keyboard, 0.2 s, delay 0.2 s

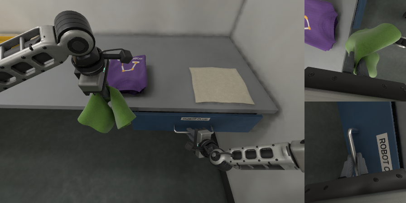R 177 618 350, -29 52 81, 1 -84 54, 12. L -145 326 326, 0 97 24, 0 24 -97, 8. Base. Head 0 49. Camera 1302, 0 75 66, 100 0 0

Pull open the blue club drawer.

R> s21 x11 L> x7
